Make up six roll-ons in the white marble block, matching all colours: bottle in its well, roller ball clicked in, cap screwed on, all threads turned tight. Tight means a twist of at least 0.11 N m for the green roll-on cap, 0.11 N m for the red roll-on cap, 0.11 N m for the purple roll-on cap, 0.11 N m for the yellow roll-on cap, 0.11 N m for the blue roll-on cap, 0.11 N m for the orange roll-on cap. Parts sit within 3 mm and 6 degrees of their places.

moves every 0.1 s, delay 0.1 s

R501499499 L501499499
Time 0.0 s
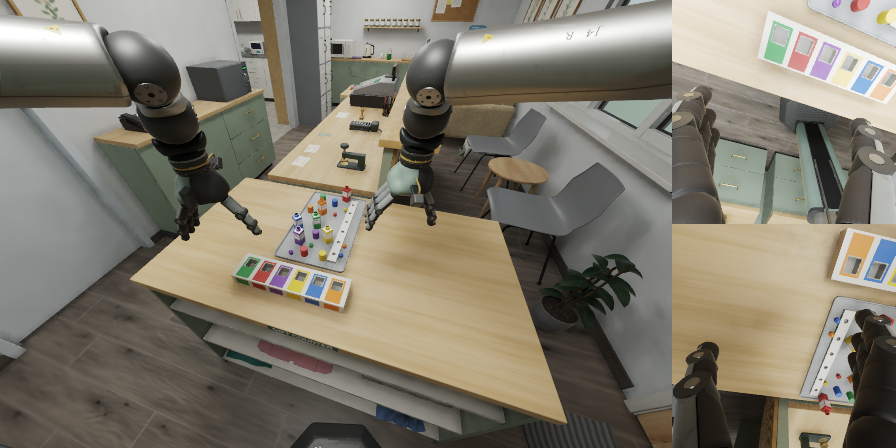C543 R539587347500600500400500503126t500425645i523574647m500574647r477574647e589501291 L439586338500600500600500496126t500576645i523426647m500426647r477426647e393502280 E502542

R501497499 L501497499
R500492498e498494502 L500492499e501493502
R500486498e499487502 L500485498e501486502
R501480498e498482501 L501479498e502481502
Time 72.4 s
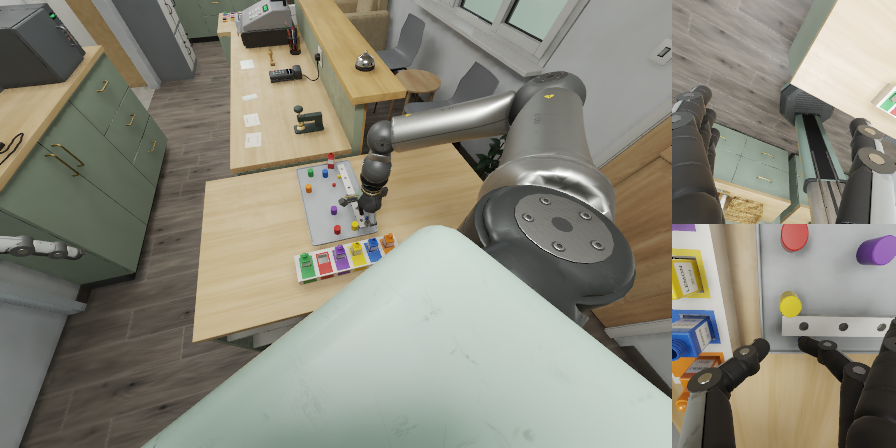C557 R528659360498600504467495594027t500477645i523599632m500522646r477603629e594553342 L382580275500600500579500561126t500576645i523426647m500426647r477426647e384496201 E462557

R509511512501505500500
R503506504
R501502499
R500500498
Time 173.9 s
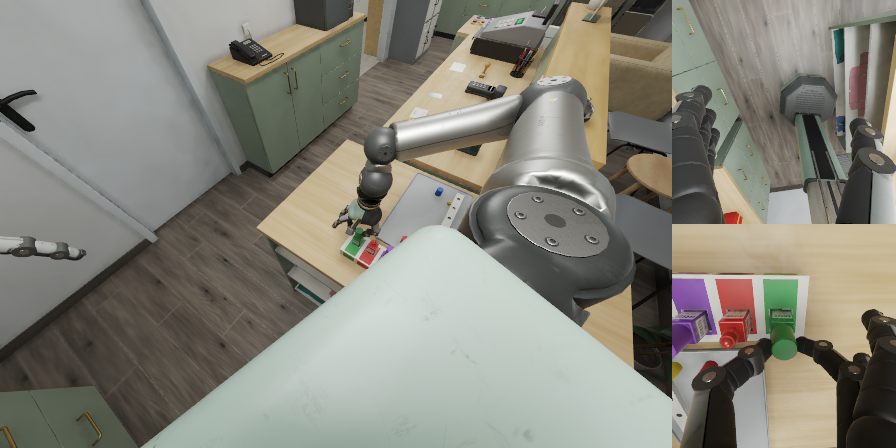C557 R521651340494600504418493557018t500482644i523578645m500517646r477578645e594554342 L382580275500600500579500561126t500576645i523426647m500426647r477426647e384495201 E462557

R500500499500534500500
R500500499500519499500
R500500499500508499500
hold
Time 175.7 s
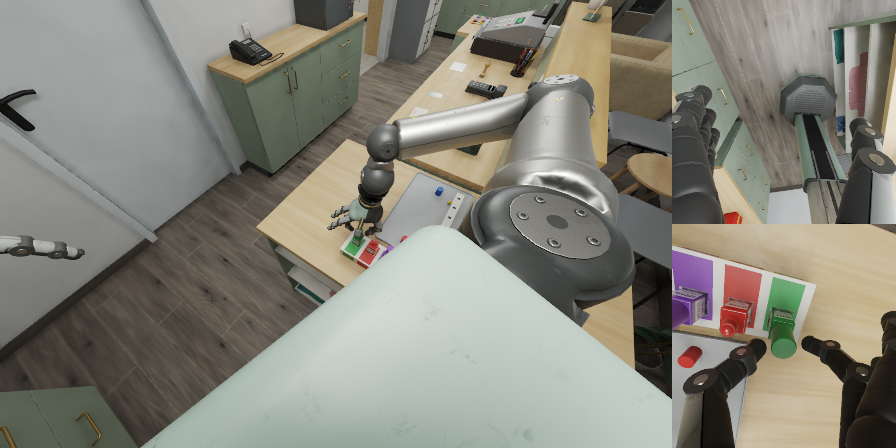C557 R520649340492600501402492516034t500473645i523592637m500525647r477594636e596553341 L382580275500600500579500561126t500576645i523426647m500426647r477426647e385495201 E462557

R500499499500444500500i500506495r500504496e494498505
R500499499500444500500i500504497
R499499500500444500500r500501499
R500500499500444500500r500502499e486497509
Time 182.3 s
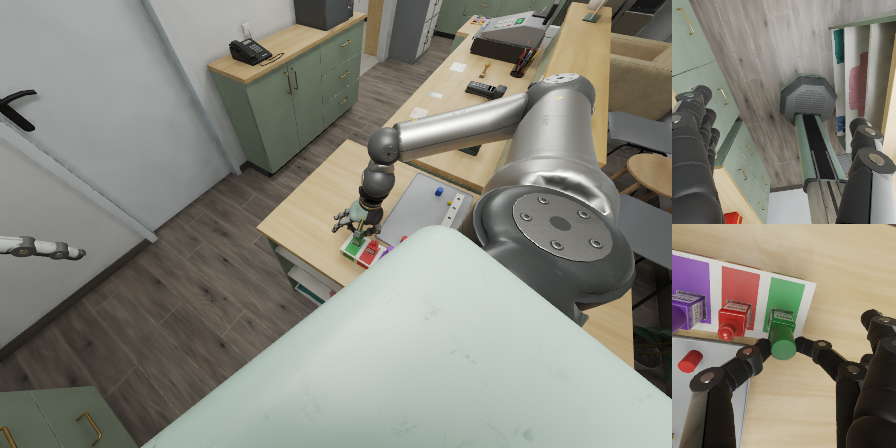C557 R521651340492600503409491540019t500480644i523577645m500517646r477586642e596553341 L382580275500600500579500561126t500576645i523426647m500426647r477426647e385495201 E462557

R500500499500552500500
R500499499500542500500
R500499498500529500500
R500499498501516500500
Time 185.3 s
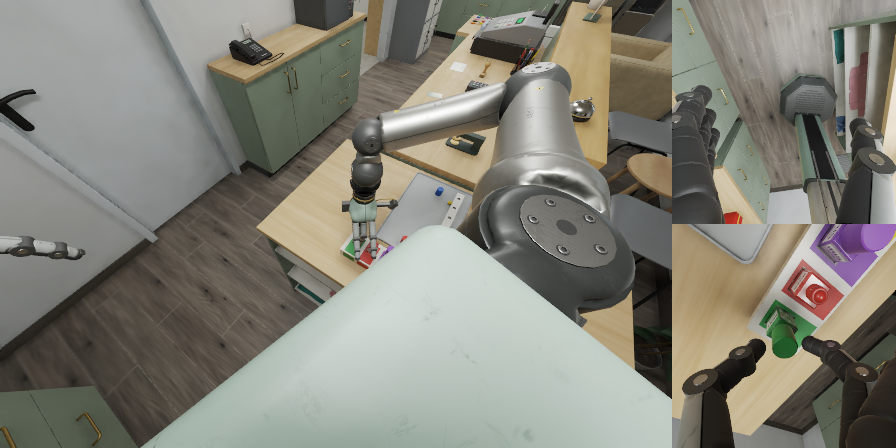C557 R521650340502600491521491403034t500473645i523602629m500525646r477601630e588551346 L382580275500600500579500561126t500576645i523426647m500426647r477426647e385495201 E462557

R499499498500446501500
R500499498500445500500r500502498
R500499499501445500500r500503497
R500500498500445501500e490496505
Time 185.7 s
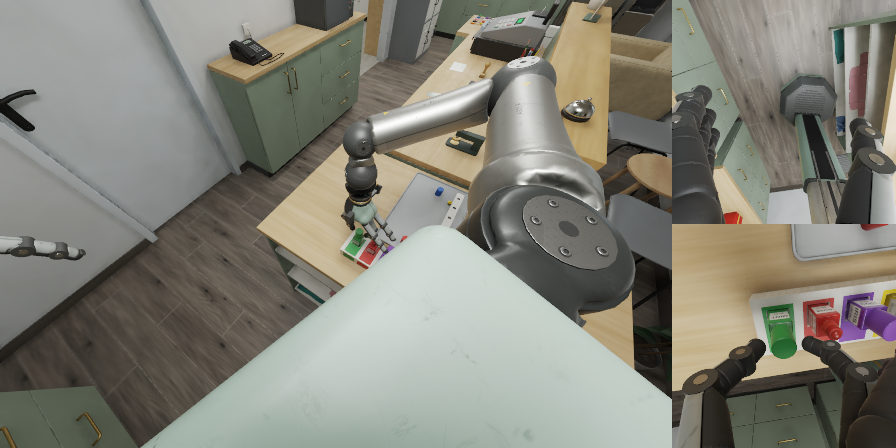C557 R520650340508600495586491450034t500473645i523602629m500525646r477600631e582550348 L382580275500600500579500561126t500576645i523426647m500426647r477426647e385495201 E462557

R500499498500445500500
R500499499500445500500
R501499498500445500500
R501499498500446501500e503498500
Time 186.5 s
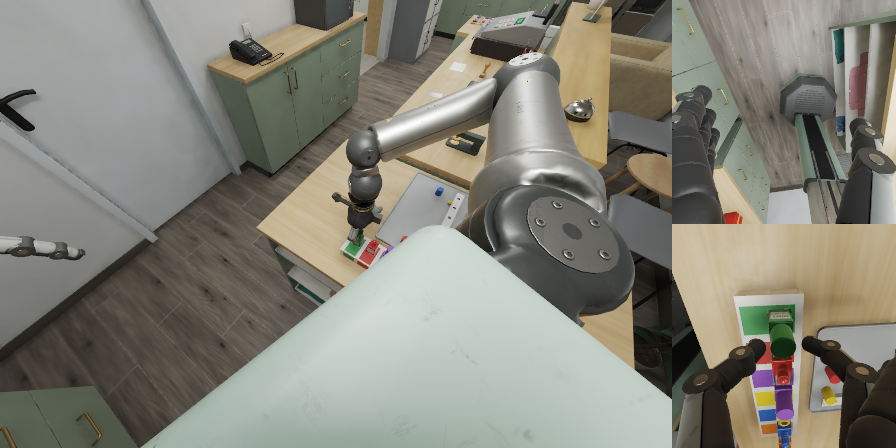C557 R521650340504600508544491589034t500473645i523602629m500525646r477601631e583549348 L382580275500600500579500561126t500576645i523426647m500426647r477426647e385495201 E462557

R500499499500485500500
R500499499500495500500
hold
hold
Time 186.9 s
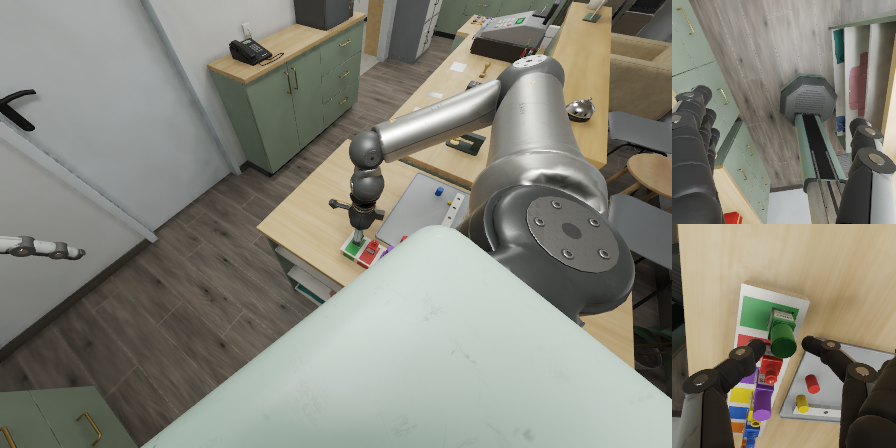C557 R521650339502600509525491597034t500473645i523602629m500525646r477601631e584549347 L382580275500600500579500561126t500576645i523426647m500426647r477426647e385495201 E462557

Rt500501500m500499500r500502498
R500500499t500504500m500495500
hold
Rt500504500m500495500
Rt500504500m500495500
R501499499500502500500t500504500m500495500
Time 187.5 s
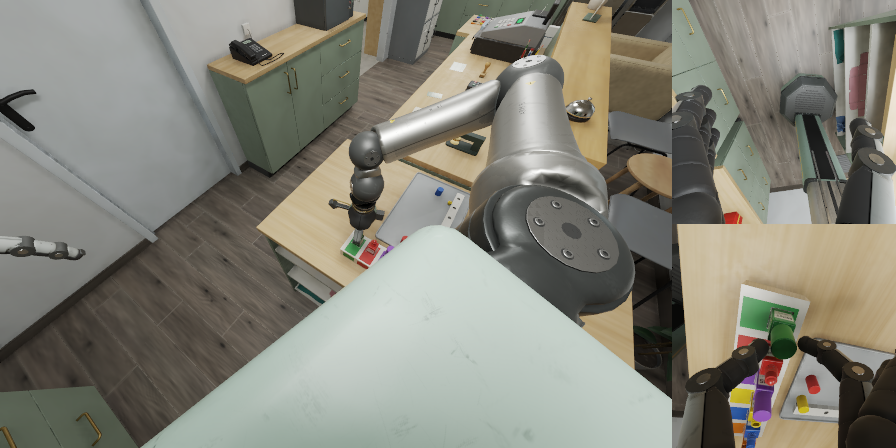C557 R520651339502600509525491596027t500476645i523602629m500521646r477600632e584549347 L382580275500600500579500561126t500576645i523426647m500426647r477426647e385495201 E462557

R501500499500511500500t500504500m500495500
R500500499500522500500t500500501m500498499e491498503
R500500499500536500500t500506498i500498502m500490496r500501499
R500500499500548500500t500512495i500495504m500480491r500498501
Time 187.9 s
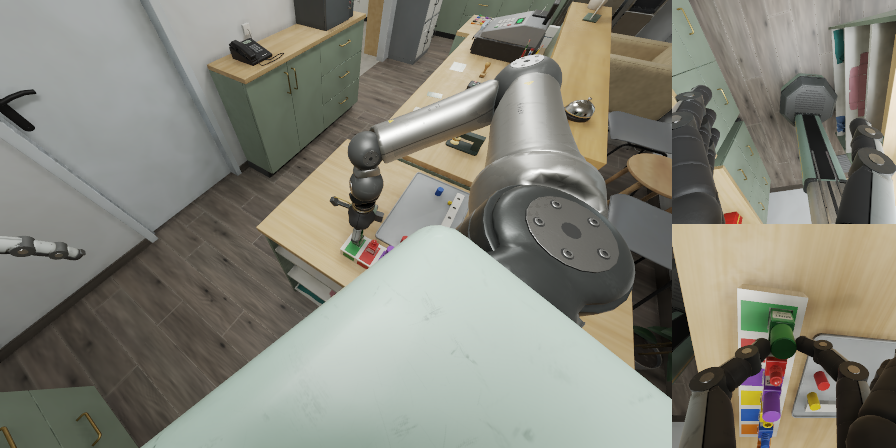C557 R520651340503600508541491591022t500479645i523602629m500518647r477600632e583549348 L382580275500600500579500561126t500576645i523426647m500426647r477426647e385495201 E462557

R500500499500553499500t500517493i500494505m500476489r500495504
R500500499500554499500i500494505r500494505e490499504
R500500499501554500500i500494505m500476490r500495503
R500499500501554500500i500493505r500497502
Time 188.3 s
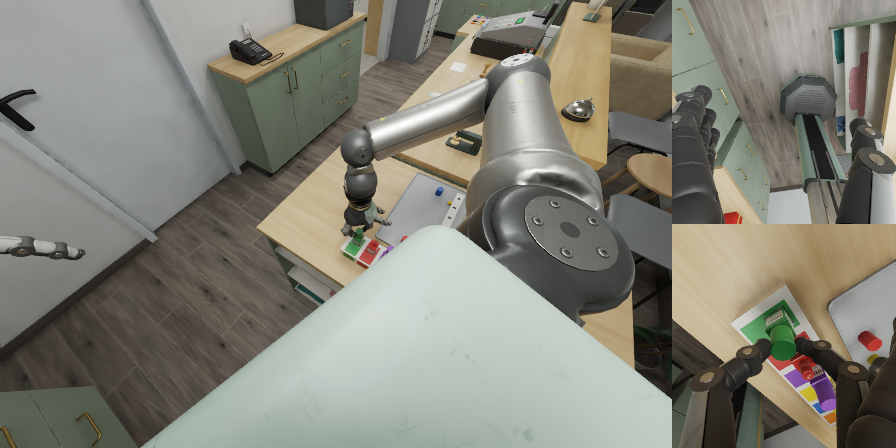C557 R521651339508600503593491536019t500480644i523597634m500516646r477593637e580550349 L382580275500600500579500561126t500576645i523426647m500426647r477426647e385495201 E462557

R500499500500554500500i500493505r500498502
R500500500500553500500i500493504m500476489r500494503e503501499
R501499500500553499500i500493504r500496503
R501499499500554499500i500493504r500499501
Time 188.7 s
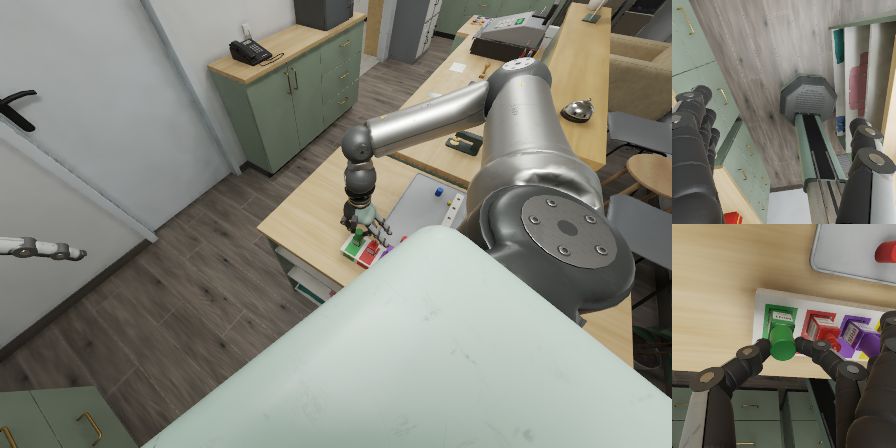C557 R520652340508600496590491456018t500480644i523590639m500516646r477590639e581550349 L382580275500600500579500561126t500576645i523426647m500426647r477426647e384495201 E462557

R501500499501554500500i500493504
R501500499501554500500i500493504
R501499499500554500500e510500495
R501499499500552500500
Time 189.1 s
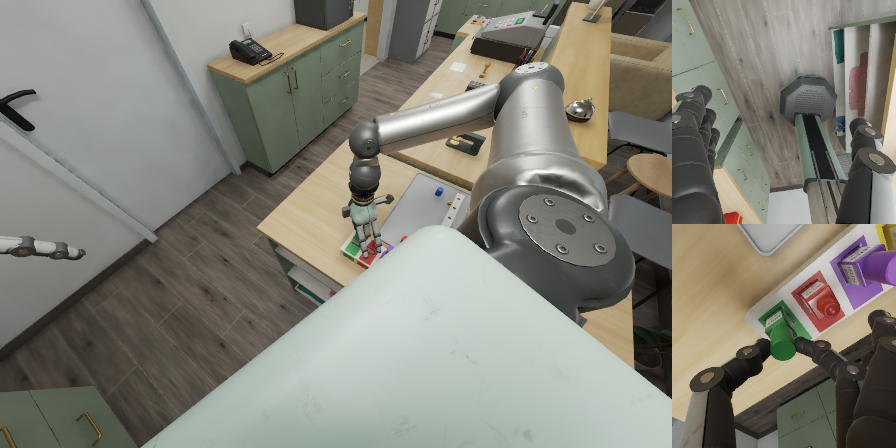C557 R521651340502600492529492405018t500480644i523582643m500516646r477587641e587552346 L382580275500600500579500561126t500576645i523426647m500426647r477426647e385495201 E462557

R501499500500546500500
R500499499500541500500
R501500498500533499500
R500499499500527500500
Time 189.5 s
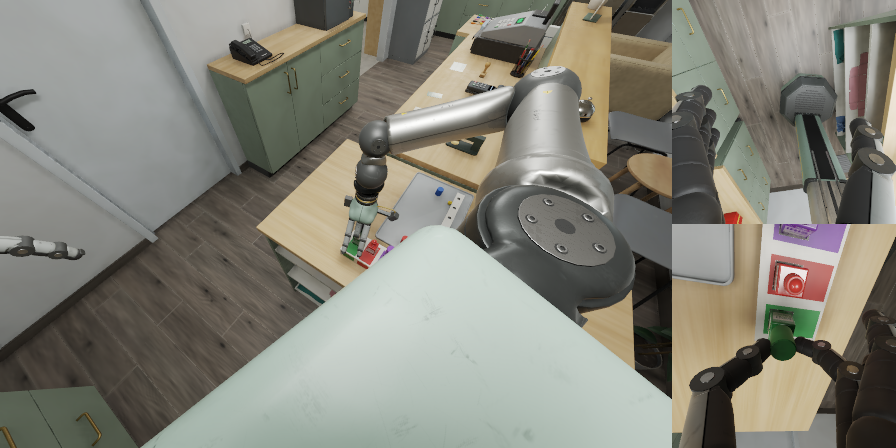C557 R521651340496600492459491409018t500480644i523579645m500516646r477587641e592552343 L382580275500600500579500561126t500576645i523426647m500426647r477426647e385495201 E462557

R500499499500525500500
R501500499500525500500
R501499499500525500500
R501499499500525500500e501498499
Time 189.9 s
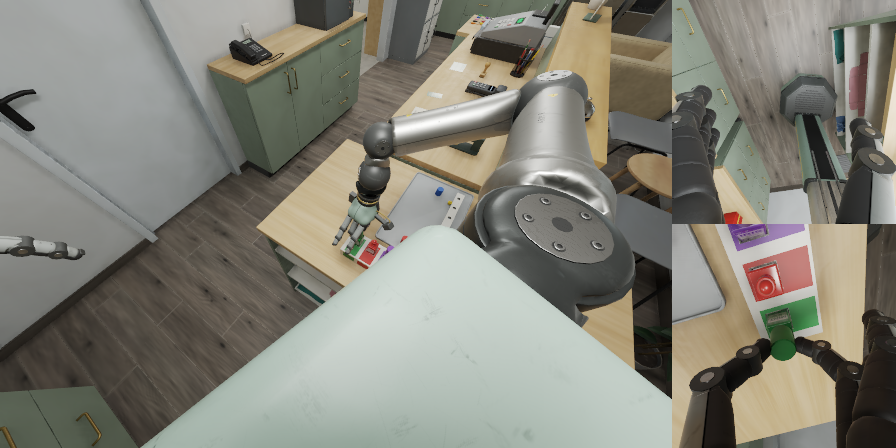C557 R521651340493600494427491432018t500480644i523579645m500516646r477587641e594553342 L382580275500600500579500561126t500576645i523426647m500426647r477426647e385495201 E462557

R501500499500525500500
R500499499500525500500
R501499498500525499500
R501500498500525499500
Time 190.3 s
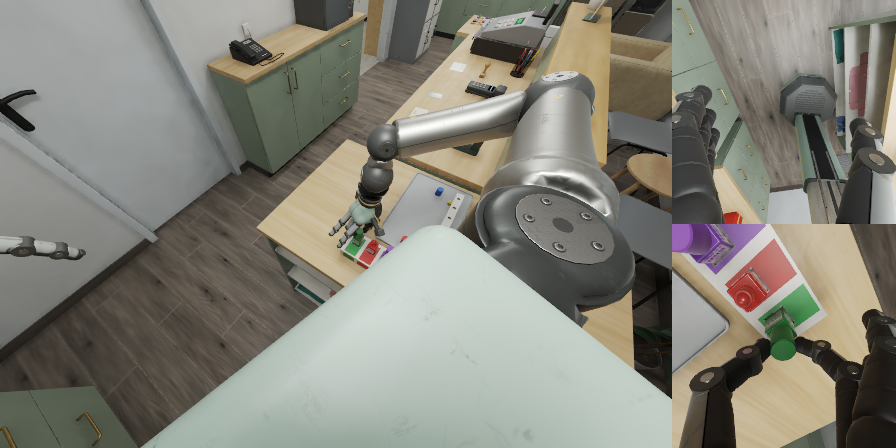C557 R521651340491600496407491465018t500480644i523579645m500516646r477587641e595552341 L382580275500600500579500561126t500576645i523426647m500426647r477426647e385495201 E462557

R500499498501525500500
R500499498501525500500
R501499499500524500500
R501499499500524500500
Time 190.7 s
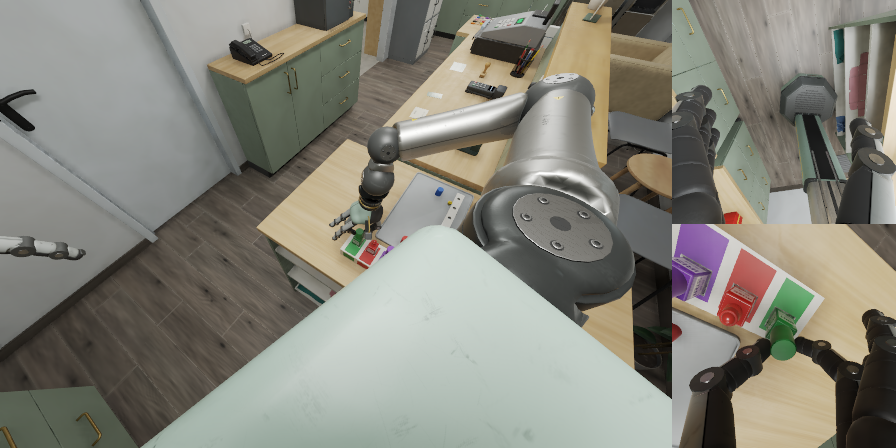C557 R521652340491600500400491502019t500480644i523579645m500516646r477587641e596553341 L382580275500600500579500561126t500576645i523426647m500426647r477426647e385495201 E462557

R500499499500493500500
hold
hold
hold
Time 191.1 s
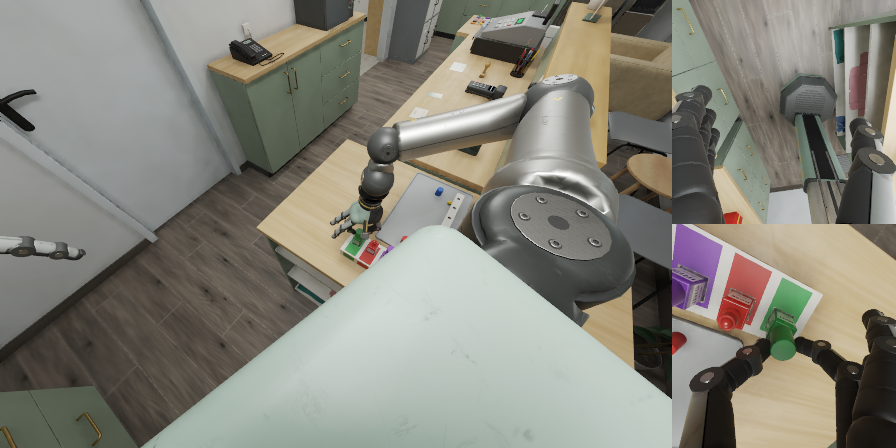C557 R521652340491600500401491505018t500480644i523579645m500516646r477587641e596553341 L382580275500600500579500561126t500576645i523426647m500426647r477426647e385495201 E462557

hold
R500499499501506500500
R500499499501512500500
R500499498500512500500
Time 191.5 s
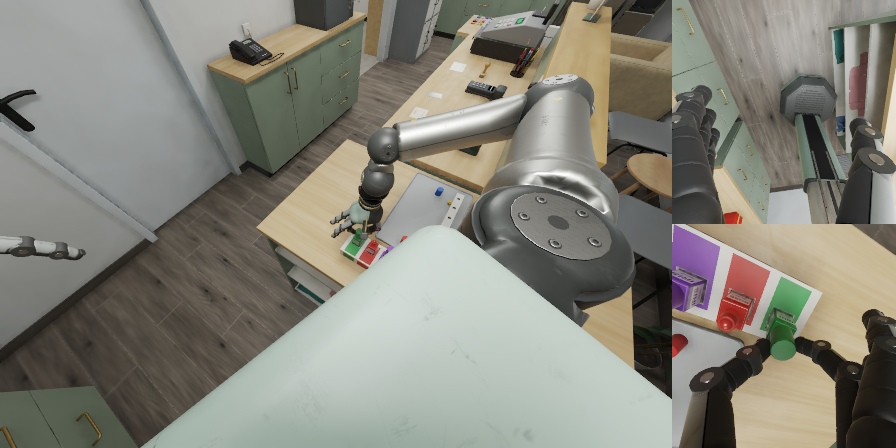C557 R520652340491600501401491511018t500480644i523579645m500516646r477587641e596553341 L382580275500600500579500561126t500576645i523426647m500426647r477426647e385495201 E462557

R501499498500510500500
R501499499500506500500
hold
hold
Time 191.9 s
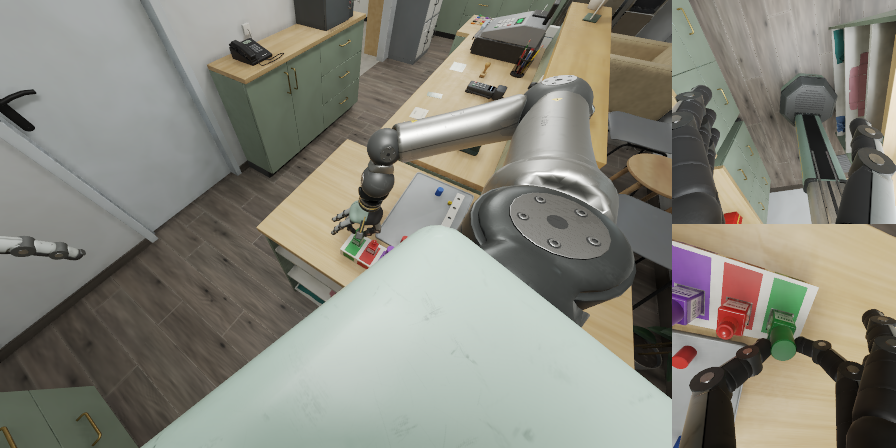C557 R520652340491600502403491523019t500480644i523579645m500516646r477587641e596554341 L382580275500600500579500561126t500576645i523426647m500426647r477426647e385495201 E462557

Rt500508497m500487495r500501500
Rt500499500m500499500
R500498499m500501500
Rt500499500
Rm500501500r500499501
R501498499t500499500r500500501
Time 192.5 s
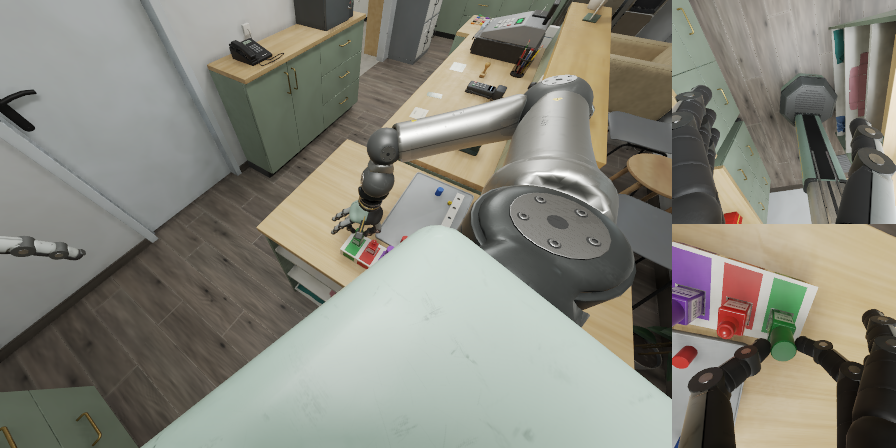C557 R520651340491600502403491523023t500478644i523579645m500518647r477588641e596554341 L382580275500600500579500561126t500576645i523426647m500426647r477426647e385495201 E462557

R501493499t500495500i500502499m500505500
R503487501500498500500t500492500i500512493m500509499r500507495
R512485507500491500500t500493500i500517490m500507500r500506496
R523486515500484500500t500497500i500517489r500512491
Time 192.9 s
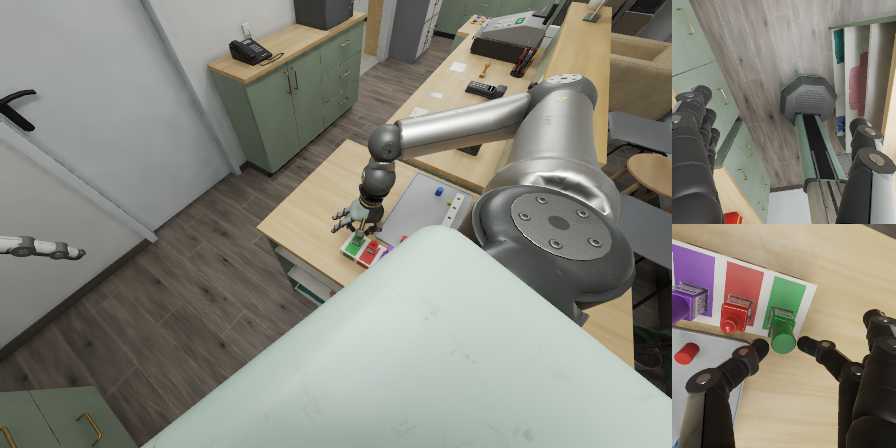C557 R521648340491600502403491522030t500475644i523581644m500522646r477587641e597553340 L382580275500600500579500561126t500576645i523426647m500426647r477426647e385495201 E462557

R535493524500475500500i500512491r500508494
R544500531500469500500i500508493r500505496
R548505533500467500500i500506495r500504496
R548508533500465500500r500505496
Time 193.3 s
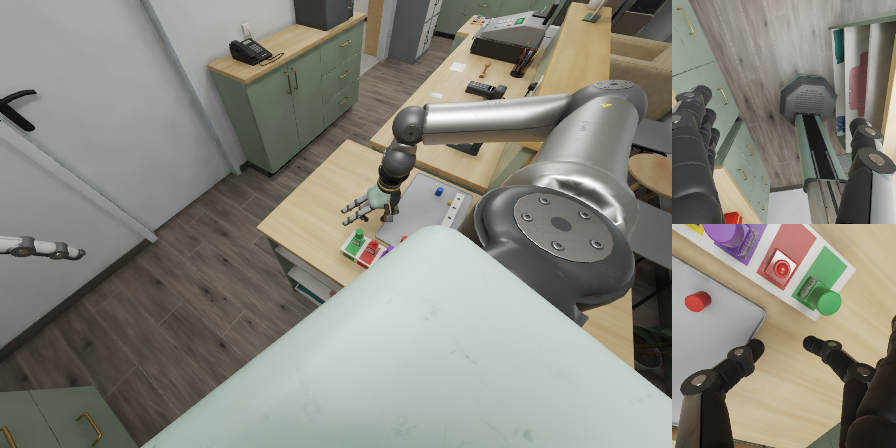C557 R535645350491600499401491487037t500471644i523598633m500526647r477597634e608551330 L382580275500600500579500561126t500576645i523426647m500426647r477426647e384495201 E462557

R547509533501465500500
R546508532501465500500
R546509531501466499500
R547509532501466499500
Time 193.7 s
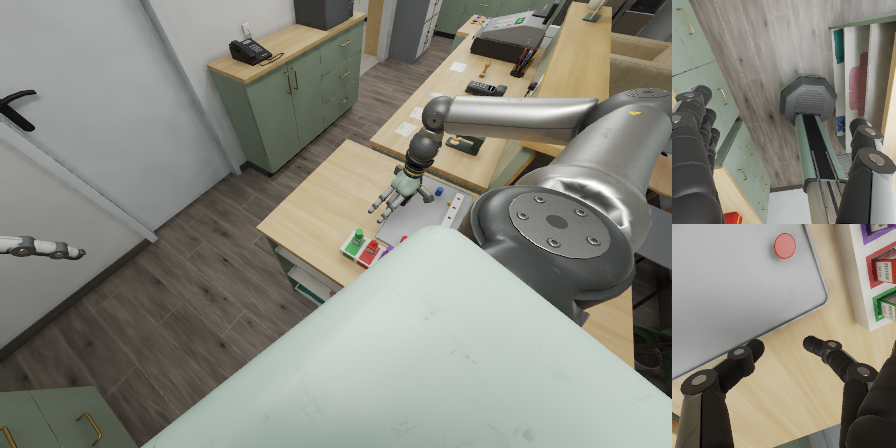C557 R556649365493600494421491439037t500472644i523602629m500526647r477602630e614551324 L382580275500600500579500561126t500576645i523426647m500426647r477426647e384495201 E462557

R547510532501465499500
R546510532501466500500
R546510532502466500500
R546510531502466500500
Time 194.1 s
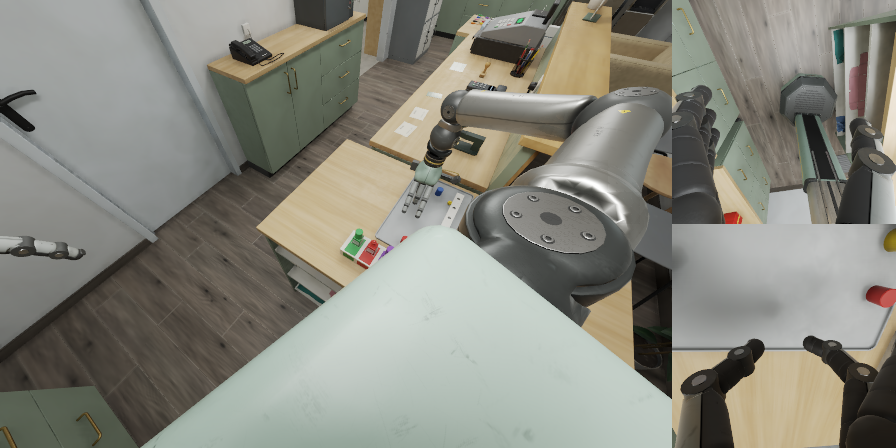C557 R577654380496600492462491408037t500472644i523602629m500526647r477602630e612551326 L382580275500600500579500561126t500576645i523426647m500426647r477426647e384495201 E462557

R546511531501466499500
R544511531501467499500e476506523
R537510526501473499500e475506521
R526506519502480500500e481505516
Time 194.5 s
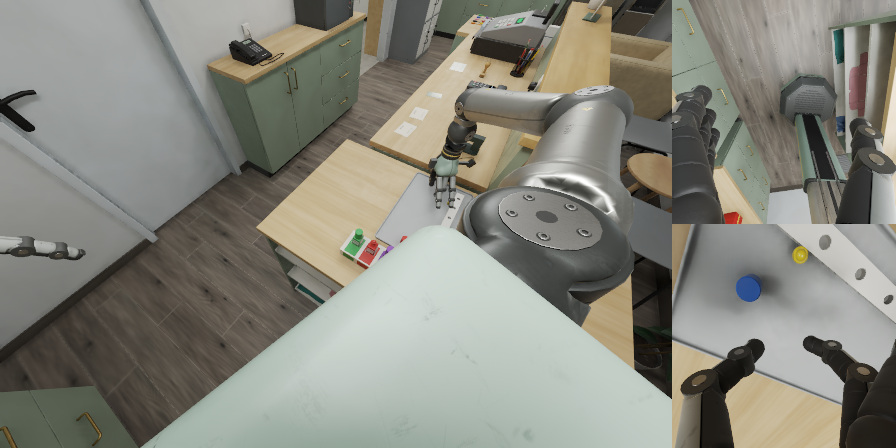C557 R597660394500600492511492401037t500472644i523602629m500526647r477602630e604554334 L382580275500600500579500561126t500576645i523426647m500426647r477426647e384495201 E462557

R515506509501488499500
R506504503501495499500
R502502499
hold
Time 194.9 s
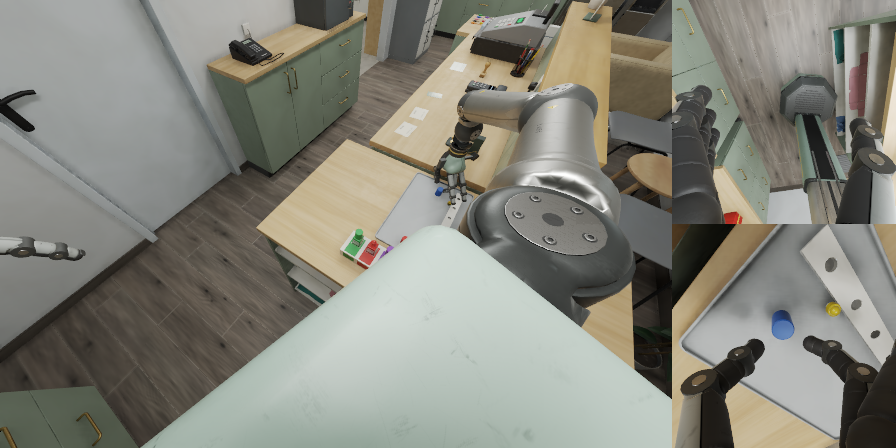C557 R605663400502600493531493405037t500472644i523602629m500526647r477602630e598556338 L382580275500600500579500561126t500576645i523426647m500426647r477426647e384495200 E462557

hold
R499499499
hold
hold
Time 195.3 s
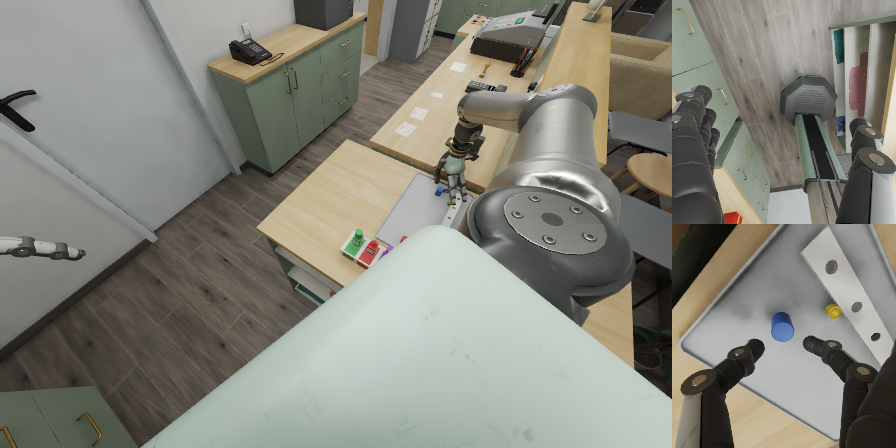C557 R605664400502600493531493405037t500472644i523602629m500526647r477602630e598556338 L382580275500600500579500561126t500576645i523426647m500426647r477426647e384495201 E462557

R499498498
hold
R499498498
hold
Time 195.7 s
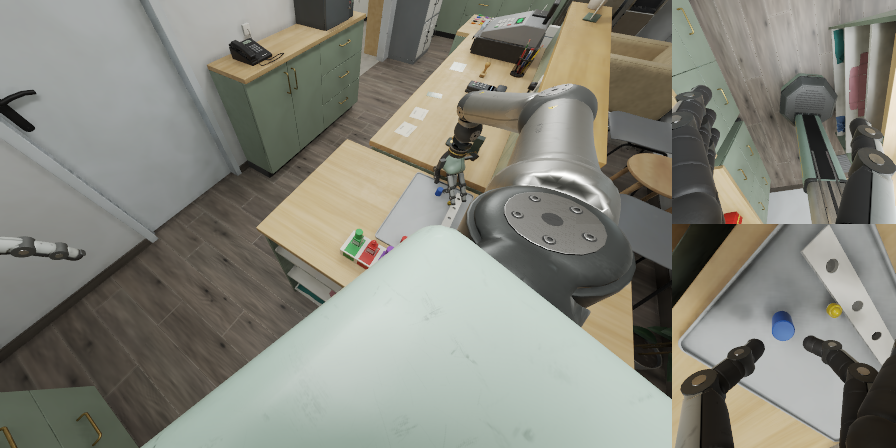C557 R605664400502600493531493405037t500472644i523602629m500526647r477602630e598556338 L382580275500600500579500561126t500576645i523426647m500426647r477426647e384495201 E462557

hold
R503502499
R506506500
R504508500
R502509499
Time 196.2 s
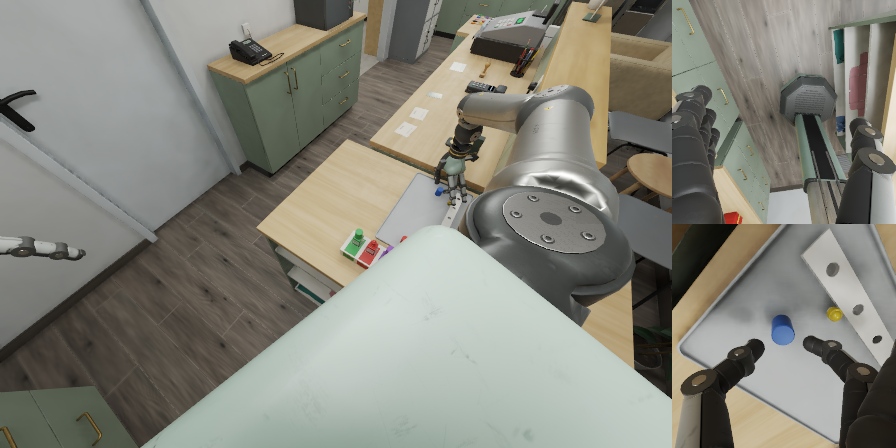C557 R606665400502600493531493405037t500472644i523602629m500526647r477602630e597557339 L382580275500600500579500561126t500576645i523426647m500426647r477426647e384495201 E462557

R500508498
R500505498
R500502498
hold
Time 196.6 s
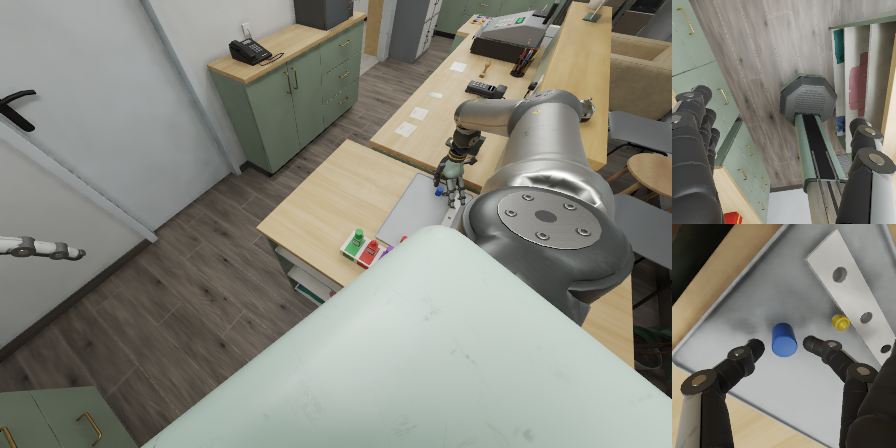C557 R607669400502600493531493405037t500472644i523602629m500526647r477602630e595559340 L382580275500600500579500561126t500576645i523426647m500426647r477426647e384495200 E462557

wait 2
Rt500503500m500497500
R499499499t500504500m500495500
hold
Rt500504500m500495500
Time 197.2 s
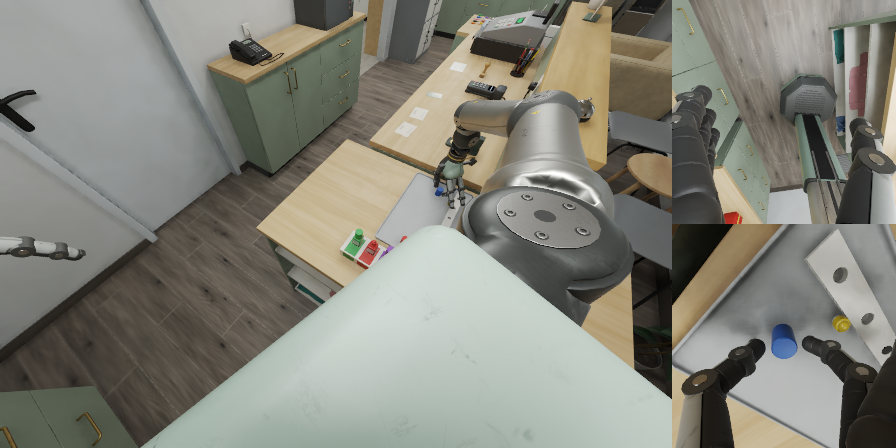C557 R606670400502600493531493405034t500473644i523602629m500524647r477602630e595559340 L382580275500600500579500561126t500576645i523426647m500426647r477426647e384495201 E462557

Rt500504500m500495500
Rm500495500
Rt500504501m500495500
R500498499t500504501m500495500
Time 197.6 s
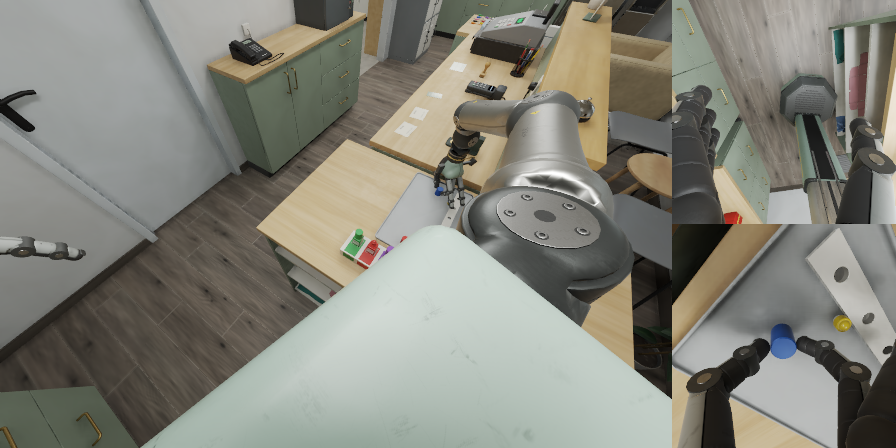C557 R606670400502600493531493405024t500477644i523602629m500519647r477602630e595559340 L382580275500600500579500561126t500576645i523426647m500426647r477426647e384495201 E462557

R499494499t500501500m500496499
R495489497500498500500t500507497i500497503m500486494r500498502
R483487494500491500500t500514494i500494505m500477489r500494505
R470488492500484500500t500516493i500494505m500476488
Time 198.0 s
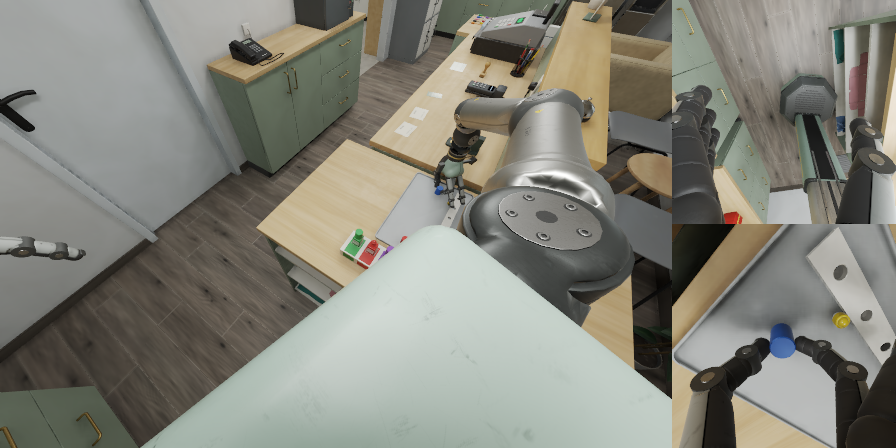C557 R606668400502600493532493406021t500478645i523602630m500517647r477602630e596558339 L382580275500600500579500561126t500576645i523426647m500426647r477426647e384495200 E462557

R455491488500477500500t500517493i500494505m500476489r500493505
R444493486500471500500i500494505r500494505
R440495485499468500500i500493505r500493505
R438496485499467501500r500493504
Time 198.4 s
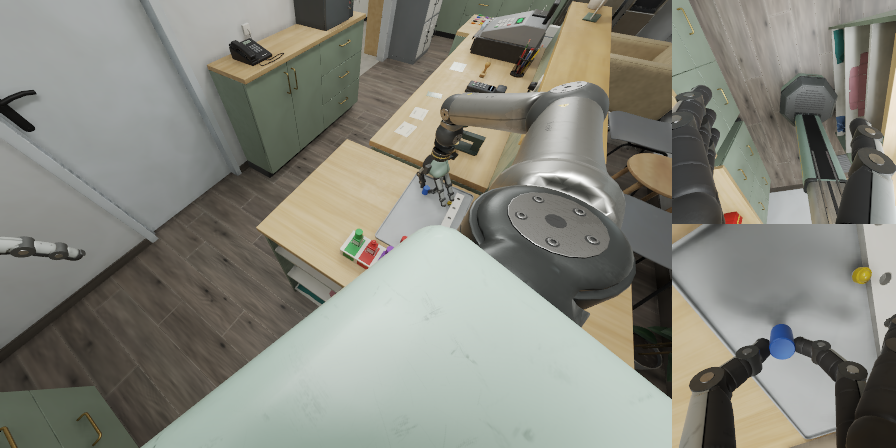C557 R587664396504600495562493422018t500480644i523595635m500515646r477595636e600554337 L382580275500600500579500561126t500576645i523426647m500426647r477426647e384495201 E462557

R439496485500468501500
R440497485500468500500i500496503r500499500
R441497485499468500500i500495503e476497516
R442497485499469501500
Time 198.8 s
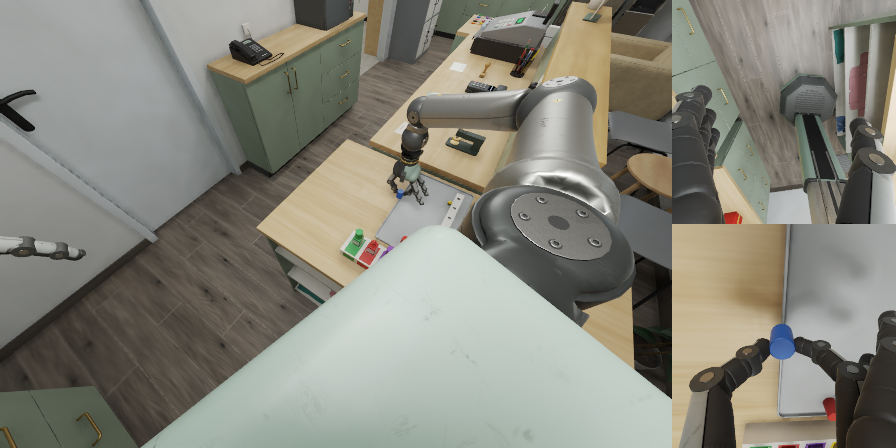C557 R561662390507600497592493461018t500480644i523589640m500515646r477584643e595554341 L382580275500600500579500561126t500576645i523426647m500426647r477426647e384495201 E462557

R450497488500474501500i500499500
R460498489500479500500i500499500
R471498492500484500500i500498501
R482499495500490501500i500496502
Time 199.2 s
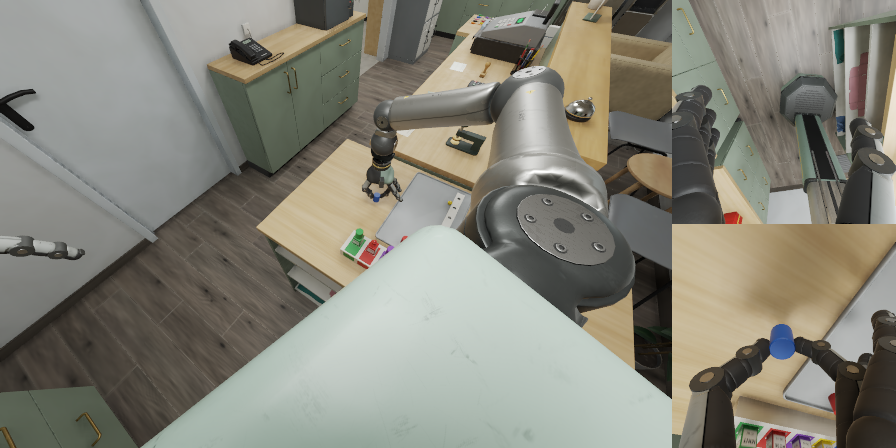C557 R539661385507600500600493501018t500480644i523585642m500515646r477584643e586553347 L382580275500600500579500561126t500576645i523426647m500426647r477426647e385495201 E462557

R492499497500496501500
hold
R500499499500500500500i500497501
hold
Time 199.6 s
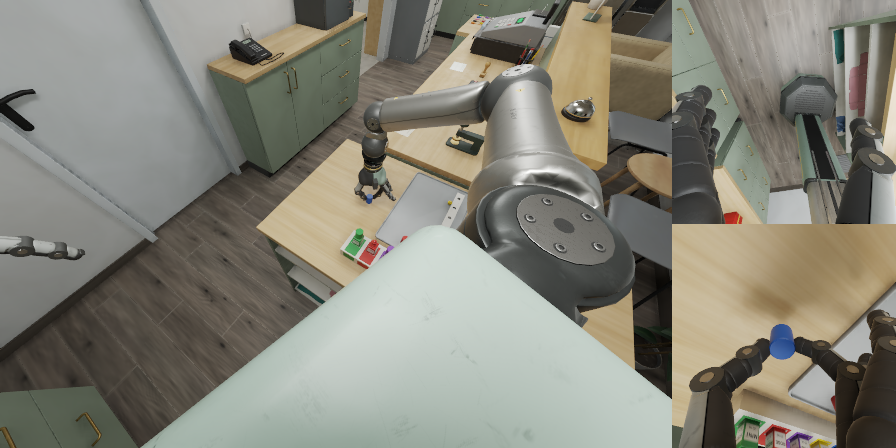C557 R534661384507600500599493511018t500480644i523582643m500515646r477584643e583553348 L382580275500600500579500561126t500576645i523426647m500426647r477426647e385495200 E462557

B499500500
Ri500498501 B493498500
B482494500
B468490500
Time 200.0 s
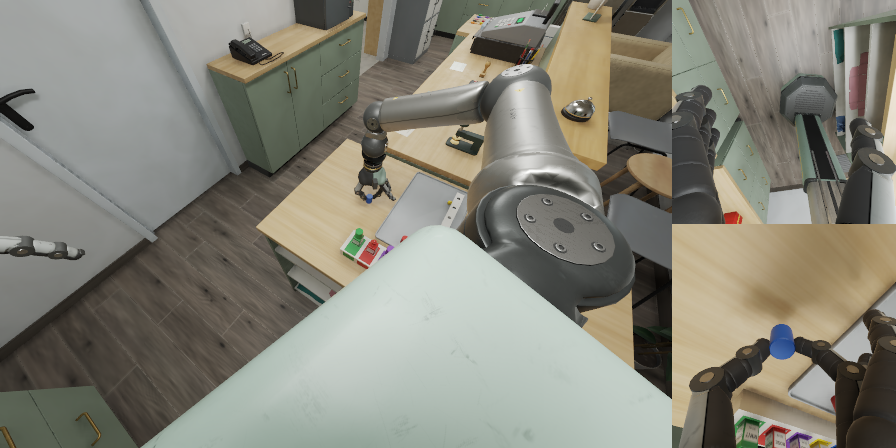C557 R534661383507600500599493511018t500480644i523579644m500515646r477584643e584553347 L383580275500600500579500561126t500576645i523426647m500426647r477426647e386495200 E462557

R505497496 B457486501
B448483501
B445482500
B443482500
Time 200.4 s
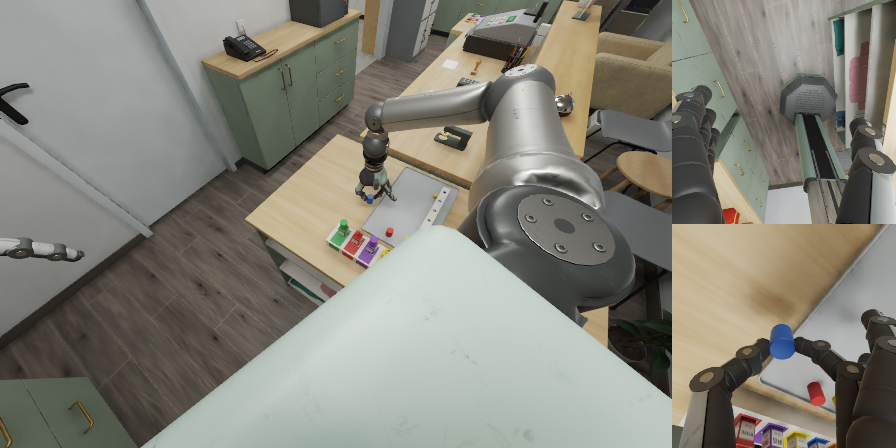C557 R535661383507600500599493511018t500480644i523578645m500515646r477584643e585553347 L383579274500600500579500561126t500576645i523426647m500426647r477426647e385495199 E462557

B446483501
B452485501
B461487500
B472491500
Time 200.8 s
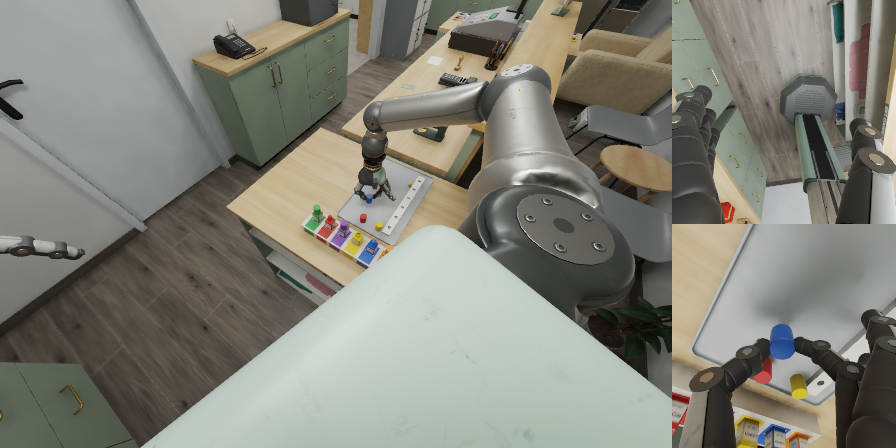C557 R533661384507600500599493511018t500480644i523578645m500515646r477584643e581553349 L382580275500600500579500561126t500576645i523426647m500426647r477426647e384495201 E462557

B484495500
hold
hold
hold
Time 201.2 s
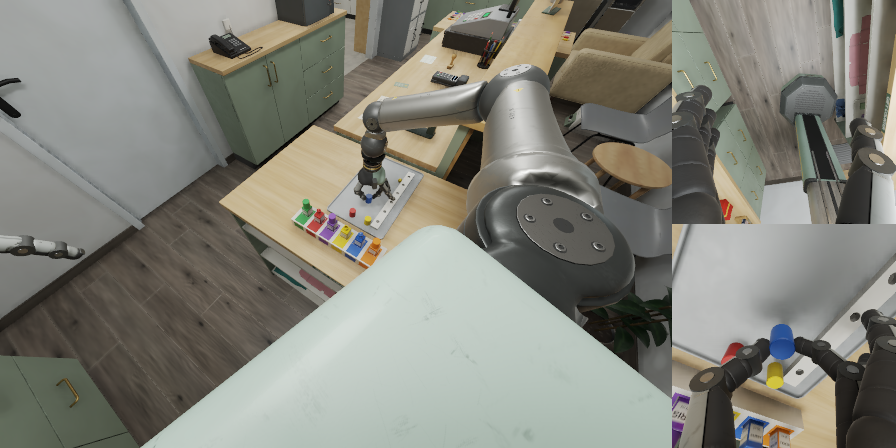C557 R532661384506600500599494511018t500480644i523578645m500515646r477584643e580553349 L381579276499600500579500561126t500576645i523426647m500426647r477426647e383495202 E462557

Rm500477490
hold
hold
hold
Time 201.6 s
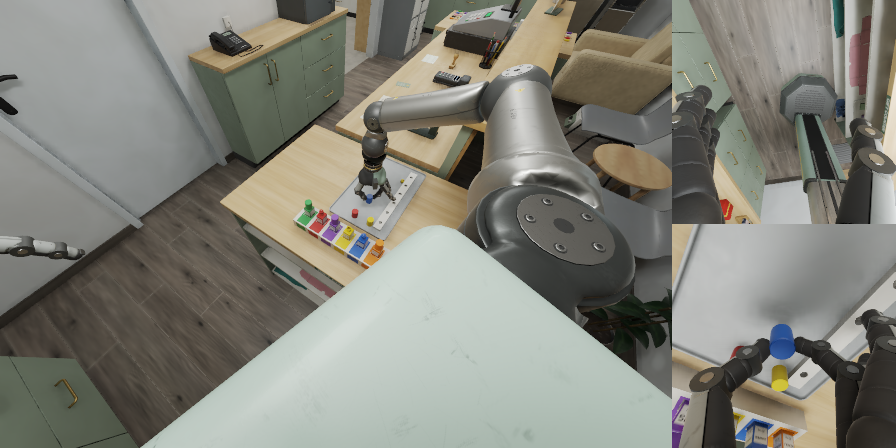C557 R534661383507600500599493511018t500480644i523578645m500516646r477584643e584553347 L383580275500600500579500561126t500576645i523426647m500426647r477426647e385495200 E462557

hold
hold
hold
R500495496500498500500
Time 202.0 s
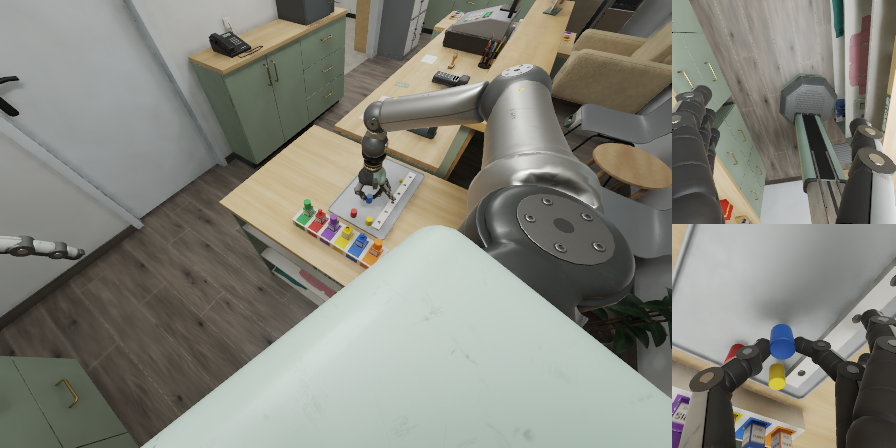C557 R533661384507600500599493511018t500480644i523578645m500516646r477584643e583553348 L382580275500600500579500561126t500576645i523426647m500426647r477426647e385495201 E462557

R500491491500495500500
R497487483500489500500
R494483474500482500500
R491479464500473500500
